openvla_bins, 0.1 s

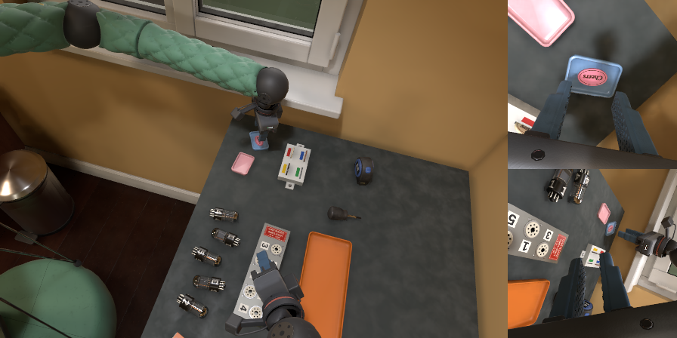R 23 187 740, -18 -40 90, -40 -80 -44, 16. L 19 -114 1075, -10 42 90, -21 -90 39, 42. Camera 906, 6 -55 -83

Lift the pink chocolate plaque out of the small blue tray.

128 126 131 132 126 127 38 128 131 134 128 128 130 98
